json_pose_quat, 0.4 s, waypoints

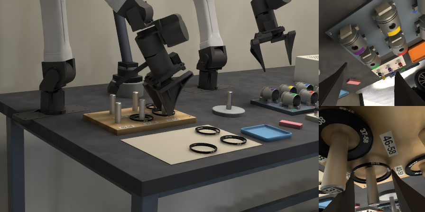R 289 -116 34, 15 48 -86, -95 31 1, 59. L 328 300 122, 47 -4 -88, 66 68 32, 75. Camera 1238 -1016 361, -71 66 -24, 67 74 5
{"right": {"position": [0.289, -0.116, 0.034], "rotation": [0.209, -0.565, 0.783, 0.156], "gripper": 0.059}, "left": {"position": [0.328, 0.300, 0.122], "rotation": [0.228, 0.390, 0.888, 0.080], "gripper": 0.075}}

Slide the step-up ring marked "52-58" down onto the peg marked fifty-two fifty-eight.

{"right": {"position": [0.292, -0.114, 0.029], "rotation": [0.216, -0.564, 0.782, 0.156], "gripper": 0.055}}
